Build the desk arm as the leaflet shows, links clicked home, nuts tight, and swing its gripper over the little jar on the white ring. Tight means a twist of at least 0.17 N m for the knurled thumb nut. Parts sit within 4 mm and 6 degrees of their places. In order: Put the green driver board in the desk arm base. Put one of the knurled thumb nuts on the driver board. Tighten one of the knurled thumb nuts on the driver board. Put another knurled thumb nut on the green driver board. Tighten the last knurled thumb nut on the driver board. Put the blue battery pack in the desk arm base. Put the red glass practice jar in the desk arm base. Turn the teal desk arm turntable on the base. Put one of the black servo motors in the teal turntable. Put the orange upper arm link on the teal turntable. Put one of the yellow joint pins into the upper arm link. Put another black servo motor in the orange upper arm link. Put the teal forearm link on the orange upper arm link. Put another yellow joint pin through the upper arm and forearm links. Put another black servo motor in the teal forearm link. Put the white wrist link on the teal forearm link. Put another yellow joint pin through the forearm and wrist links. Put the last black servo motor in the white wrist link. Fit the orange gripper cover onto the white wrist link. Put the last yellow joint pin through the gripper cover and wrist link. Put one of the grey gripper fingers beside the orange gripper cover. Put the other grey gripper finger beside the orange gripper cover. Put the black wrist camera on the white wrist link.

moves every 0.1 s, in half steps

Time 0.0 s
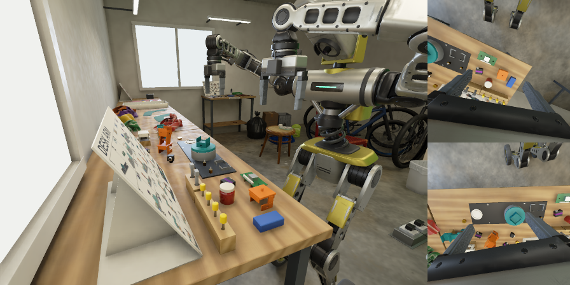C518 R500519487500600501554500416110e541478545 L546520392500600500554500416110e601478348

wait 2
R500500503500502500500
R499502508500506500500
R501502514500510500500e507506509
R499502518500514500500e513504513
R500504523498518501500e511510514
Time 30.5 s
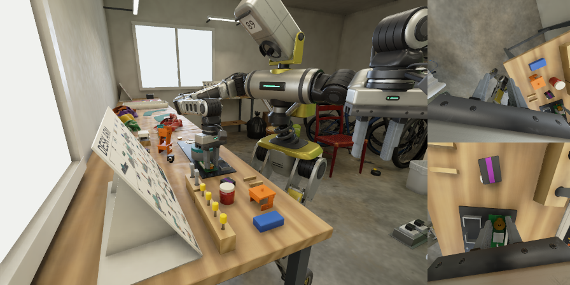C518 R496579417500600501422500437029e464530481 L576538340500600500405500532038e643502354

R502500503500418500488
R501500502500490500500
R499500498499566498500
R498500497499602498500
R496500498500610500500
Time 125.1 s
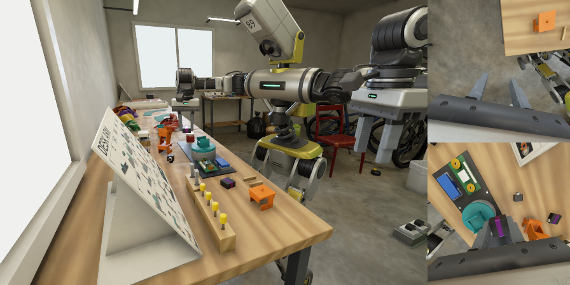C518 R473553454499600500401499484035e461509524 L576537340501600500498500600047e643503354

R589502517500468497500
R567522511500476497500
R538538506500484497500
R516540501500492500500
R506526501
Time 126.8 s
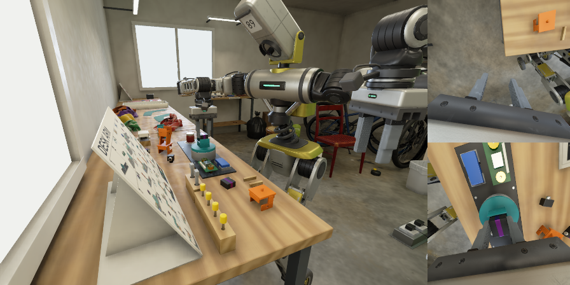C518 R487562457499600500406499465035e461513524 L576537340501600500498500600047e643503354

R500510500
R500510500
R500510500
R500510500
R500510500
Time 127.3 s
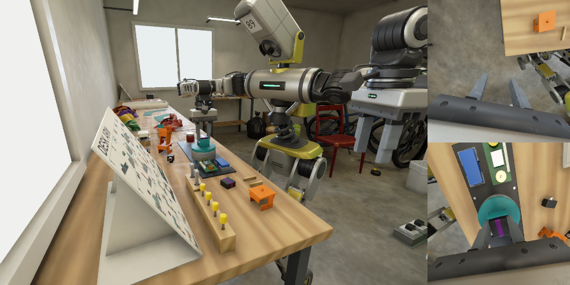C518 R488565457499600500406499465035e462515524 L576537340501600500498500600047e643503354

R500510500
R500510500
R500510500
R500508500
R500500500
hold
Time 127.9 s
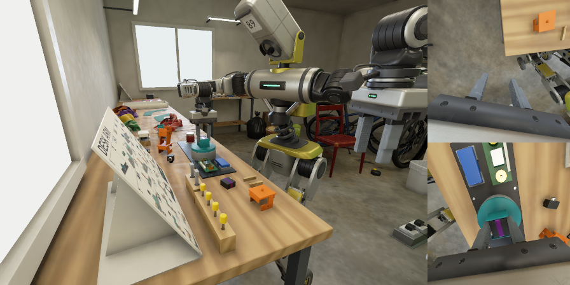C518 R488567457500600500406500465035e462516524 L576537340501600500498500600047e643503354

hold
hold
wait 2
R500500500500500500515
R500500500500500500512
hold
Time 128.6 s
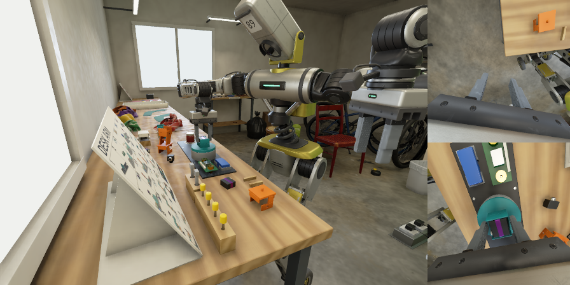C518 R488567457499600500406499465047e462516524 L576537340501600500498500600047e643503354

hold
hold
R500484500
R498460501500502500500
R484440505500510500500
R461432515502518499519
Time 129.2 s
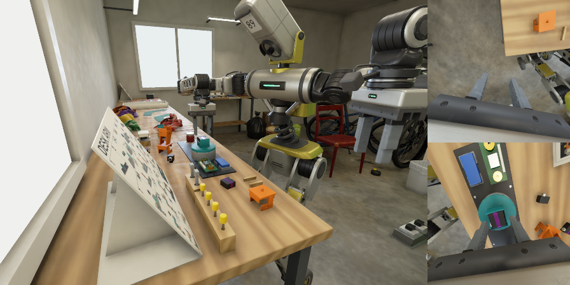C518 R486559458499600500405499468047e462512525 L576537340501600500498500600047e643503354

R437436526502528499500
R415444533500536500500
R401452539499540498500
R395460541500540500500
R393472542500540500500
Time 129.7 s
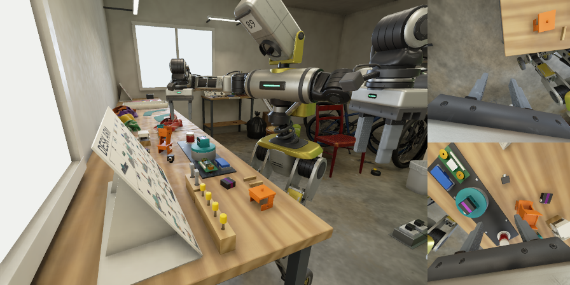C518 R460544468501600500400501504066e466508537 L576537340501600500498500600047e643503354

R392484541500540500500
R407502537501534502500
R428524528501526502500
R455540517501518502500
R478546507501512502500
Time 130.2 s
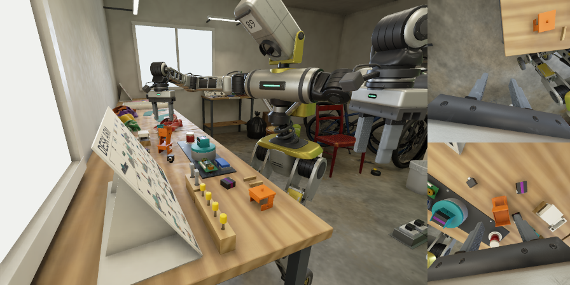C518 R441548476501600500404501529066e468509540 L576537340501600500498500600047e643503354

R493534501
R499516498
R500504500
hold
hold
R500502500
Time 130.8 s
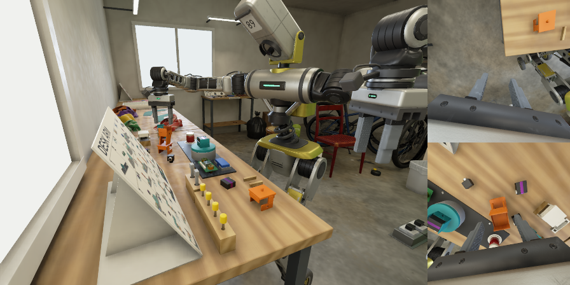C518 R440551476500600500405500530066e468510541 L576537340501600500498500600047e643503354

R500518500500502500500
R501536502
R500546503
R500548503
R500544503e503500508
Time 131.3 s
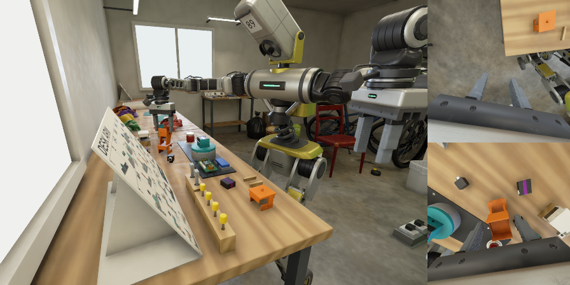C518 R440560476500600500405500531066e469511542 L576537340501600500498500600047e643503354

R500534503
R501518502
R501506502
R500500500
R499500498500502500460
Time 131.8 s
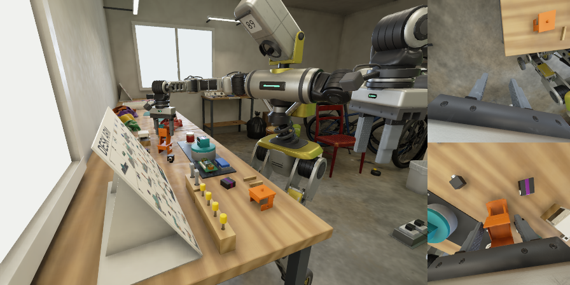C518 R440565477500600500405500531066e470511543 L576537340501600500498500600047e643503354

R499500498500502500460
R500500500500500500460
R500500500500500500490
R500500500500500500490
R500500500500500500490
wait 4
R504472499501496502500
R515444496500490503500
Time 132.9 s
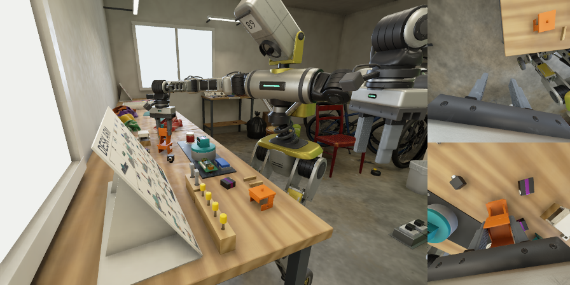C518 R441563477500600500405500531044e469511542 L575537340501600500498500600047e643503354

R539426488500482503500
R564420478500472503500
R584422471498464504500
R594428470498462504500
R599434468501460504500
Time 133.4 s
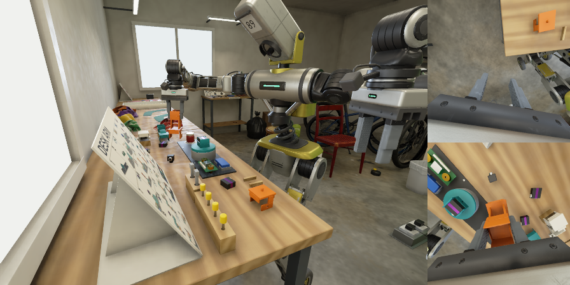C518 R456545472496600498400496508044e468507541 L576537340501600500498500600047e643503354

R603438466501458504500
R604450465501460504500
R601464467502464503500e476462440
R583490473501472502500e485464451
R561516481500480500500e491480466
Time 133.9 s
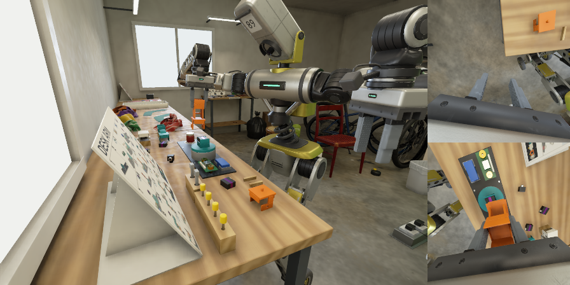C518 R484532462492600497405491471044e463499527 L576537340501600500498500600047e643503354

R536538487500486500500e492506481
R515542493500492500500e495518494
R504528499500496500500e500510503
Re501502502
hold
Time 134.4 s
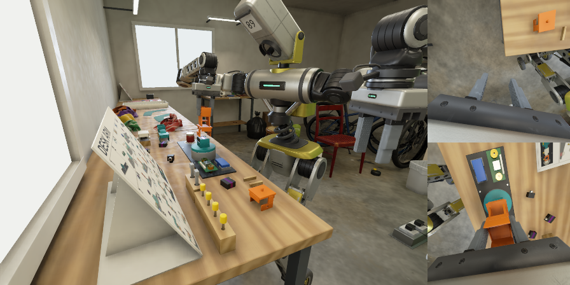C518 R489539461491600497407491464044e462501525 L576537340501600500498500600047e643503354

hold
hold
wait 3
R497502502
R495506504
R497508502
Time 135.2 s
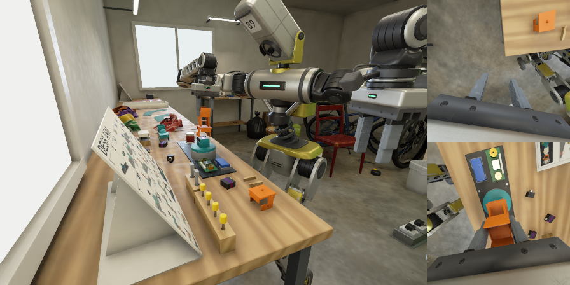C518 R488540461491600497407491464044e462501526 L576537340501600500498500600047e643503354

R500510500
R500512500
R500512500
R501510502
R501510502
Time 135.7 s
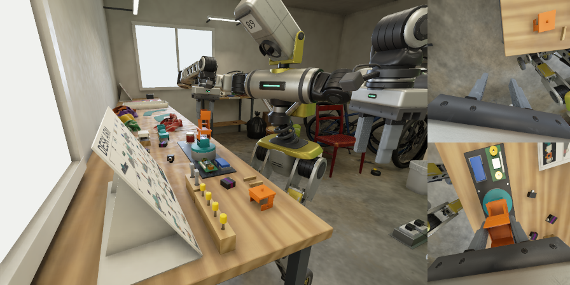C518 R489543461491600497407491464044e462503526 L576537340501600500498500600047e643503354

R500510500
R502510499
R502512499
R500510500
R497506500
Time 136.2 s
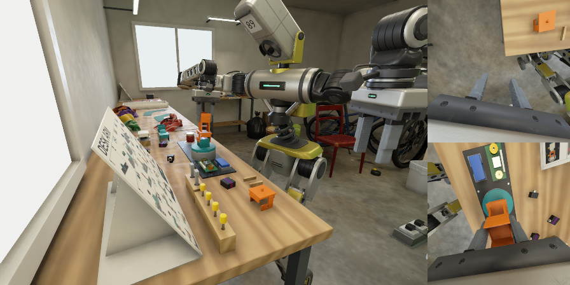C518 R488546461491600497407491464044e462504526 L576537340501600500498500600047e643503354

R496502498499500498500
R493502498501500494500
R492502496501502492500
R492504496503502490500
R493504498504500492500
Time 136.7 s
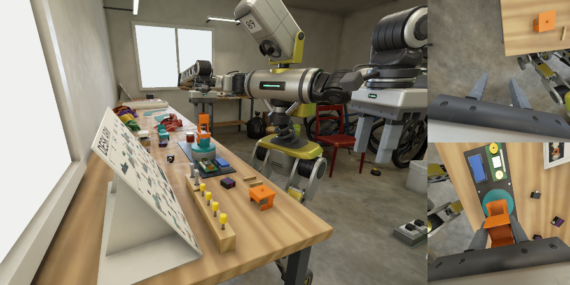C518 R487547461498600499407498464044e462505527 L576537340501600500498500600047e643503354

R496506498504500495500
R499510498
R500510500
R500510500
R500508500
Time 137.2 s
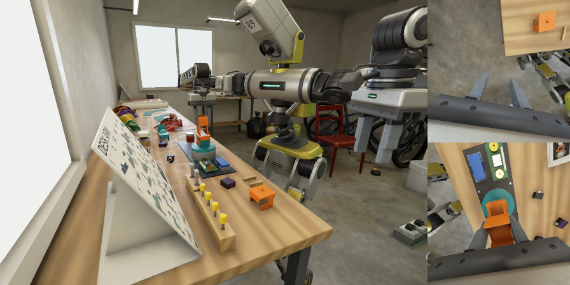C518 R486549461500600500407500464044e462506527 L576537340501600500498500600047e643503354

R500508500
R500508500
R500510500
R500510500
R500508500
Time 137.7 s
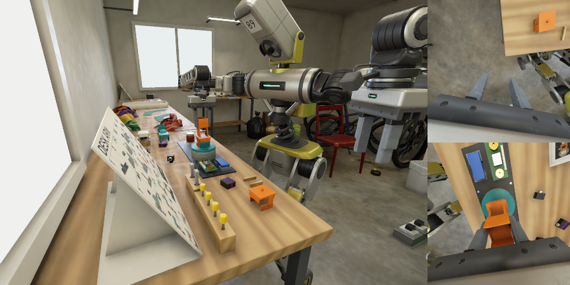C518 R486551461500600500407500464044e462507528 L576537340501600500498500600047e643503354

R502510499
hold
R500500500500500500500
hold
hold
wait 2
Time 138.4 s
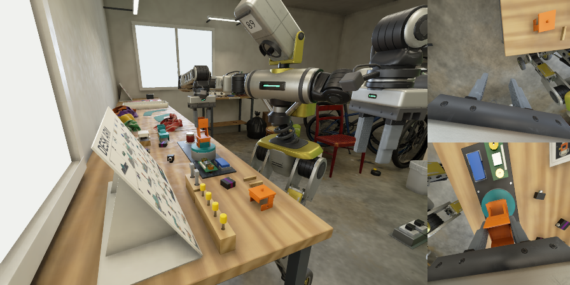C518 R486551461500600500407500464044e462507528 L576537340501600500498500600047e643503354

hold
R502500499500500500514
R502500499500500500511
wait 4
R500498500 L498498501
R500476500 L490482500494508499500
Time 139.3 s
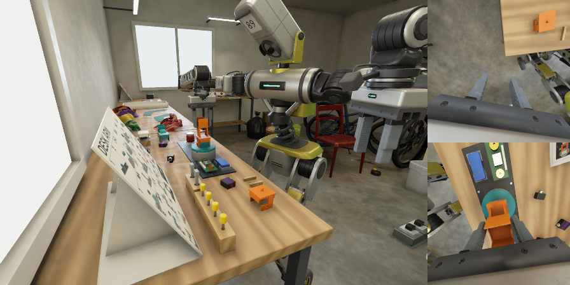C518 R487551460500600500407500464055e462507527 L575537340501600500498500600047e643503354

R498450501498500501500 L477466500487518500500
R494432502489502506500 L448472505480530498500
R486424505482508509500 L419490510472542494486
R464430523477520510500 L399514513463554488500
R441442541477532510500 L387532511458562485500
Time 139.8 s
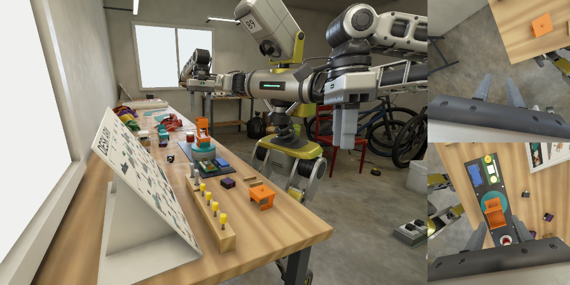C518 R483534463494599488404491472055e465502534 L559533342502597477531521593033e629492349

R423458560485542507500 L385544511456566476500e372442483
R414472572493550501500 L387548511454568470500
R410488577499552496500 L386552510453566466500
R413500577503550490500 L389554510454562460500
R427518569507542487500 L389556507454554454500
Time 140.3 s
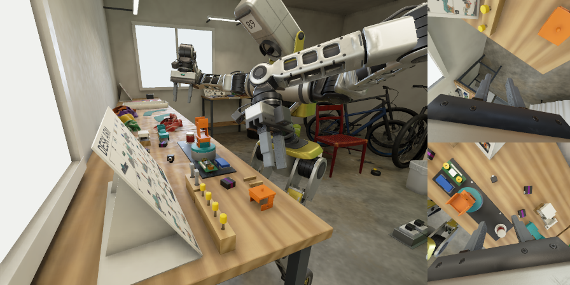C518 R460527482488598486402491517055e478505553 L528546345503578437584532543033e588482348

R443534557513532485500 L392558505456548453500
R465544537516520485500 L402562500462542454500
R485544519517510487500 L415562495468534459500
R498528507511502491500 L445556487475522471500
L475548481485512484500
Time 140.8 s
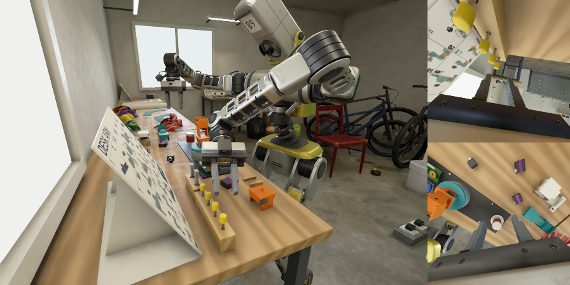C518 R452537491500600500406500533055e478506554 L504563345502552415600503504033e554492363

L493528485494506492500
L499510493
hold
hold
R500500500
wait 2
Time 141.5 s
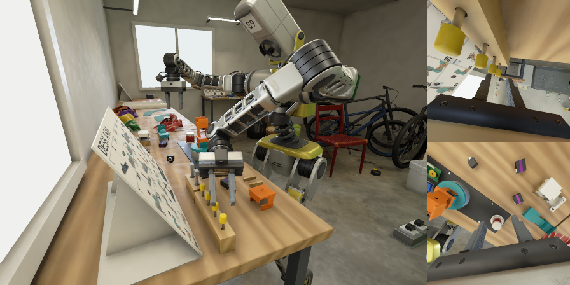C518 R452537491500600500405500532055e478506554 L503566343502550413600499502033e552494364

L501508484
L501516469500498500500e509516488
L501518466e514528482
L499514473
L501508484
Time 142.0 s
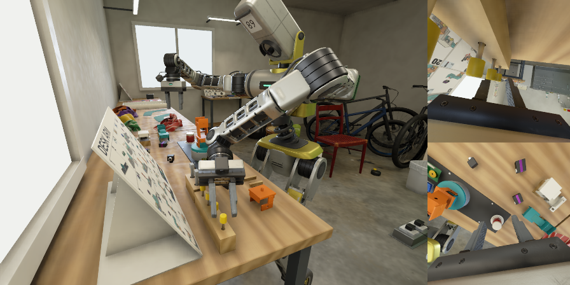C518 R452537491500600500405500533055e478506554 L503570336503550413600499503033e554499361

L499502496
hold
L500500500501500502468
hold
hold
L500500500
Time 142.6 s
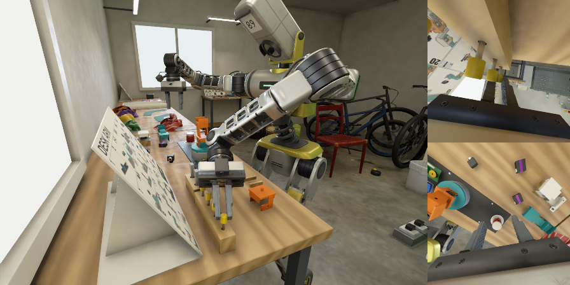C518 R452537491500600500405500533055e478506554 L503570336502550414600500503014e555499360

hold
hold
L500482500
L500460500
L500442500
L500436500
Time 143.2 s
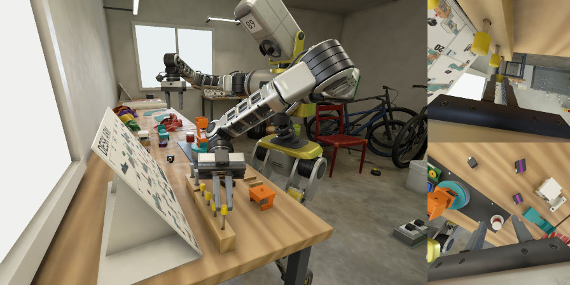C518 R452537491500600500405500533055e478506554 L503562336502550414600500503014e557494360

L500448500
L500464500
L500482500
hold
hold
B499500500
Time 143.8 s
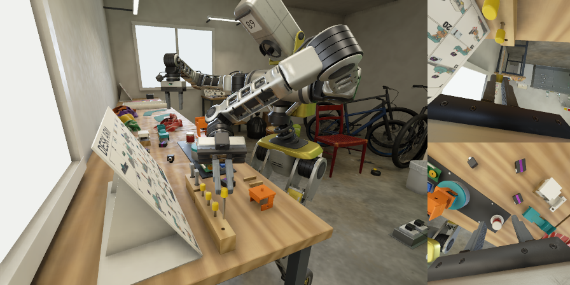C518 R452537491500600500405500533055e478506554 L503554336502550414600500503014e559489360

B491500500
B476500500
B461500500
L504494502498500501500 B451500500
L501498502 B449500500
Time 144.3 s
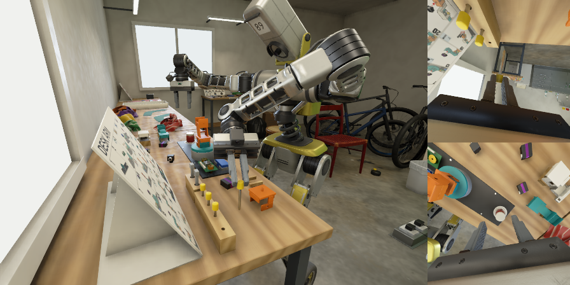C518 R464537500500600500405500533055e490506563 L515554345502550413600500503014e570489369

L500500500 B455500500
B467500500
B482500500
hold
hold
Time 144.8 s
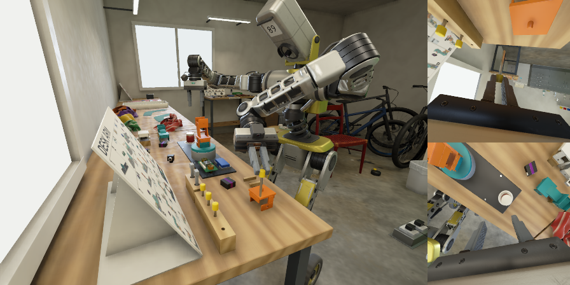C518 R476537510500600499405500533055e502506573 L527554355502550413600500503014e582489379

hold
hold
hold
hold
L498498501502500503500
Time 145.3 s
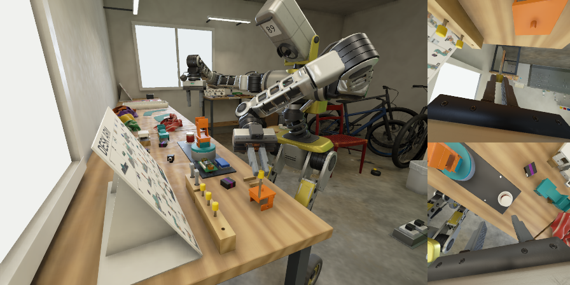C518 R475537510500600500405500533055e501506573 L526554355502550413600500503014e582489379

L497486510511498517500
L496472524520494532500
L493468556530494548500
L489470590537496560500
L487478614539494563500
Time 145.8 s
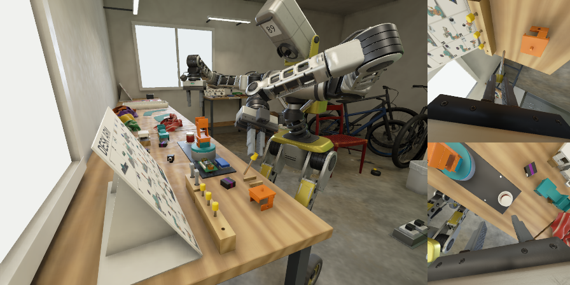C518 R475537510500600500405500533055e501506573 L524547370481567428591539512014e591485374

L486486625542490564500
L487496629547484560500
L488500631550480555500
L488504631554476550500
L489508633557472544500e463530514
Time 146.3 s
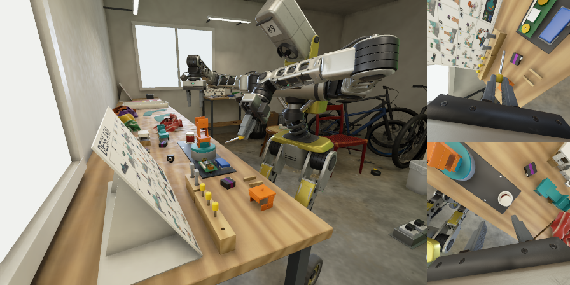C518 R475537510500600500405500533055e501506573 L521546405453576455556565551014e591490373

L489510633561466536500
L491512631562464531500
L491516629561460523500
L491518629561458516500
L490522627559456510500
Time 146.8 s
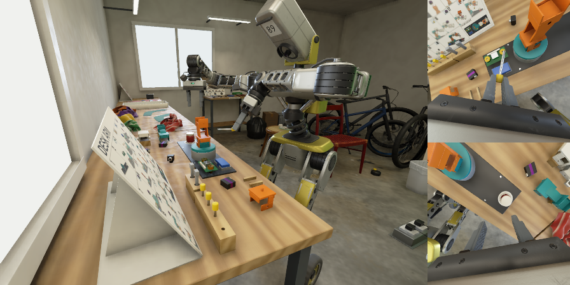C518 R475537510500600500405500533055e501506573 L519550441447583482516531594014e575502381

L490528624553454507500
L487540617544454501500
L484552603534454499500
L480564576522456498500
L480570543509460498500
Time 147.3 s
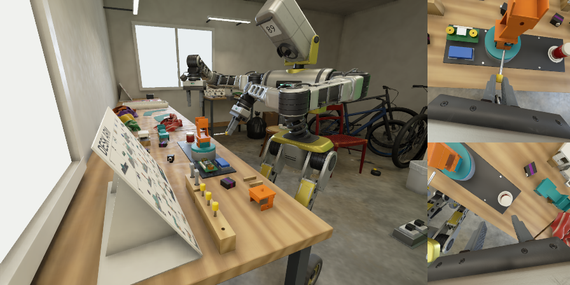C518 R475537510500600500405500533055e501506573 L514563467452587487473500596014e560518403

L479562516500472500500
L482544499497486500500
L491522495
L498506497
hold
hold
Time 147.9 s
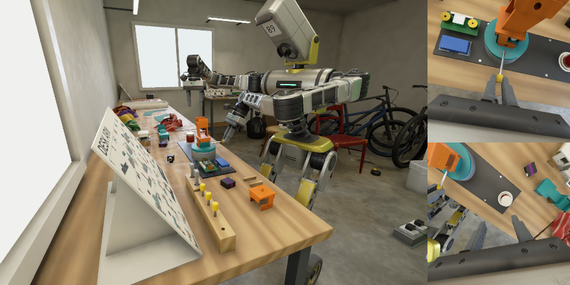C518 R475537510500600500405500533055e501506573 L511571468454587482464501593014e558522409

L499500498
hold
hold
hold
L498500501500498503500
L496498501498498504500
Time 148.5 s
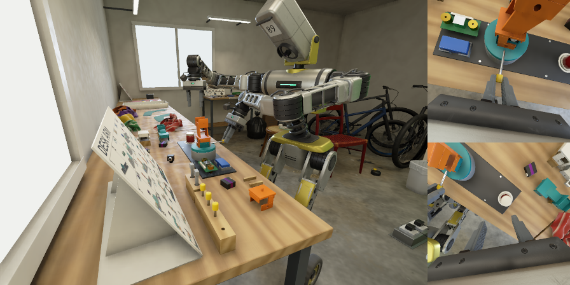C518 R475537510500600500405500533055e501506573 L511571468453586481463500593014e558522409

L494498499498500504500
L492498496
L490500497
L489500496
L489500496
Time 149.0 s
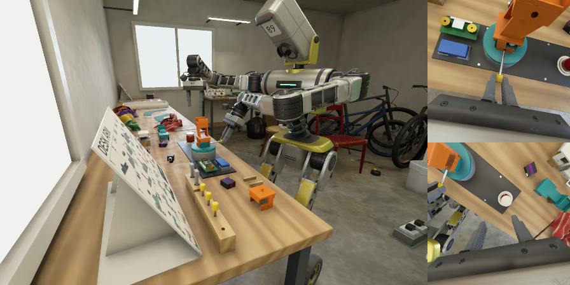C518 R475537510500600500405500533055e501506573 L509571467452586481464501593014e558522409

L489500496
L490500497
L490500497
L491500495
L491498495
